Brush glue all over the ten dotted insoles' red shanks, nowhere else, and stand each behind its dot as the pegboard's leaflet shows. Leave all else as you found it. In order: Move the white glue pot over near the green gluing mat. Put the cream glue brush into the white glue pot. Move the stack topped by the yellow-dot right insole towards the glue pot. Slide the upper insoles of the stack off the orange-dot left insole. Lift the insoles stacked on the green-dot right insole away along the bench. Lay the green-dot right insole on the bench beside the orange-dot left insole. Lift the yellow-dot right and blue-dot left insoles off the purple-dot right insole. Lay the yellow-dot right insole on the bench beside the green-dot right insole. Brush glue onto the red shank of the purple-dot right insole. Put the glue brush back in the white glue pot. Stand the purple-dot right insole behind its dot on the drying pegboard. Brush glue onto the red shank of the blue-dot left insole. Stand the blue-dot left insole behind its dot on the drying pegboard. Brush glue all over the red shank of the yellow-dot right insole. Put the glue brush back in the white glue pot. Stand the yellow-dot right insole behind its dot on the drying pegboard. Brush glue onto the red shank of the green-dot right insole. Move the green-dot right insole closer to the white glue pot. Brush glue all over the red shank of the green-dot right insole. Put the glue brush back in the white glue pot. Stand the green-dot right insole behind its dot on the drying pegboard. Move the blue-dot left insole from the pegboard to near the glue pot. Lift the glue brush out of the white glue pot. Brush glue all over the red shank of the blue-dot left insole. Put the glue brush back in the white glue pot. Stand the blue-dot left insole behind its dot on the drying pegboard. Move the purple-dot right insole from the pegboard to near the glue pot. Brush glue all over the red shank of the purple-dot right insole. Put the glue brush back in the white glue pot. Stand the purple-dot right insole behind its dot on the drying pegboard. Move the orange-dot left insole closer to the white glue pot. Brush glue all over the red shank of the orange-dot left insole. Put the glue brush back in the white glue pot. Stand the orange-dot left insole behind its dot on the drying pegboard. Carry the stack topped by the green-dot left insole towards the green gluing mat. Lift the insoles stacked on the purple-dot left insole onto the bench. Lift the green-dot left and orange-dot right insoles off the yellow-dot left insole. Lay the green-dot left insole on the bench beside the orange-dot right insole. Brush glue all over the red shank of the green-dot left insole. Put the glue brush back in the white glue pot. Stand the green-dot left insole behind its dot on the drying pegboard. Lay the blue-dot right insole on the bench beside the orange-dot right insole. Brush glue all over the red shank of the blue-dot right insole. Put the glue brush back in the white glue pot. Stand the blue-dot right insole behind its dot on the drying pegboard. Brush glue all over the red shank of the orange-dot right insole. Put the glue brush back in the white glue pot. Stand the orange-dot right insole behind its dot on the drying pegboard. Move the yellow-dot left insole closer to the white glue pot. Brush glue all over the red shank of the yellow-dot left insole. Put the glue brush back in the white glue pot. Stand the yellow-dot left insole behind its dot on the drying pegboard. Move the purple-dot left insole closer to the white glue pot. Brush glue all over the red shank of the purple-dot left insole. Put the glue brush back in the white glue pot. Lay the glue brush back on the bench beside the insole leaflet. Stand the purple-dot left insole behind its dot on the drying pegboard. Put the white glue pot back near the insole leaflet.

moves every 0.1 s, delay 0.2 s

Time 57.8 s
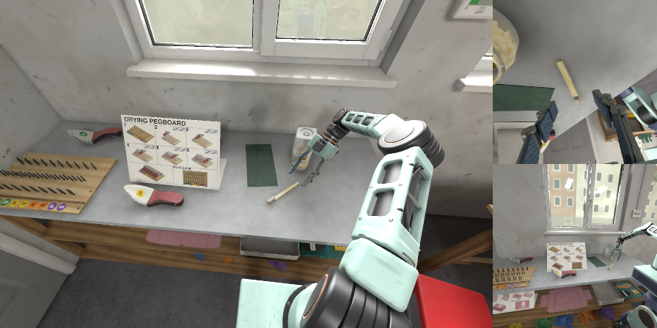C549 R558673379445574461558501419070e593580328 E506549

R499507503500499500466
R498514505500498500500
R498519505500498500500
R498521504500498500500
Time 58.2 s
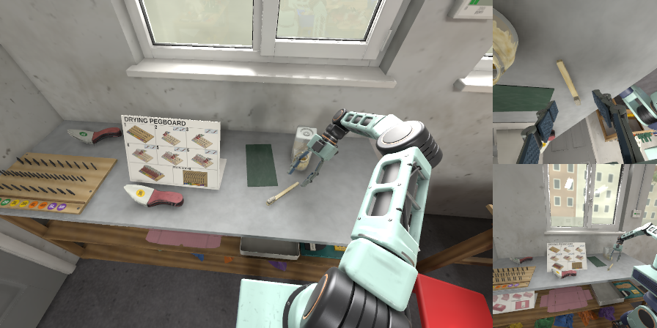C549 R558673379446574461558500419070e592582329 E506549

R499521502
R499520501
R500517501
R500514501
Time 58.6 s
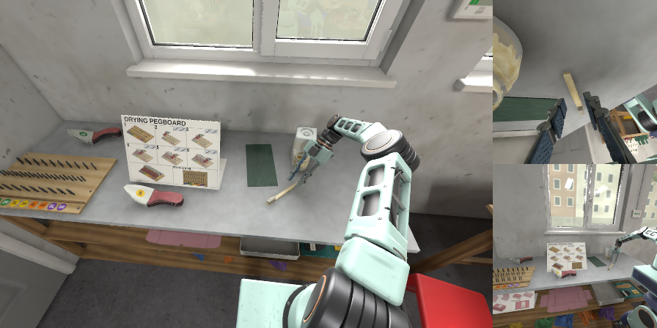C549 R557683381447574459561500421036e588591332 E506549

R500509500
hold
hold
hold
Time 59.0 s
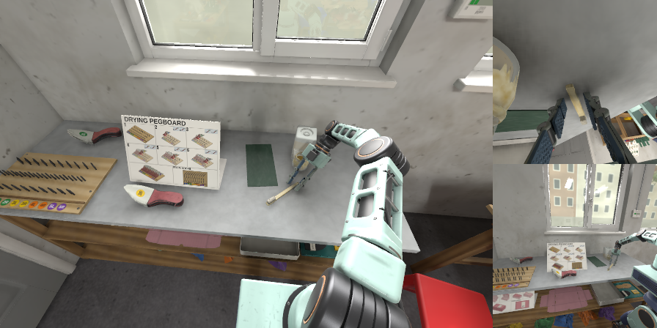C549 R557689381447574459561500421036e587596333 E506549

R500501500
R500503500
R500500500
hold
hold
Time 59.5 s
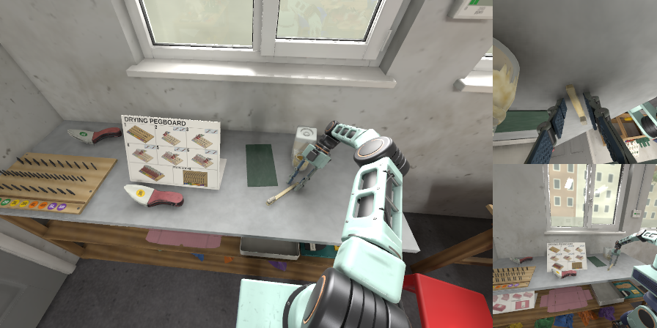C549 R557689382447574459561500421036e587596333 E506549

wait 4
R500500500500500500490
R500500500500500500490
R500500500500500500490
R500500500500500500480
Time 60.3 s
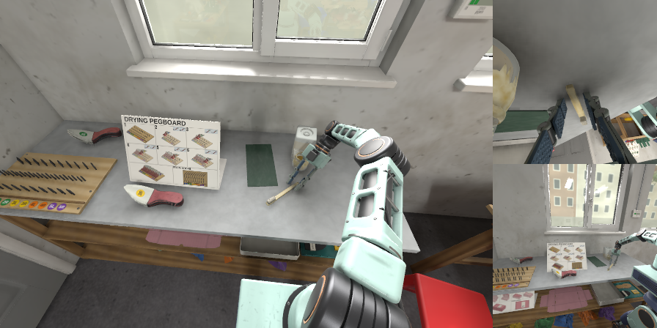C549 R557689381447574459561500421032e587595333 E506549

hold
hold
hold
hold
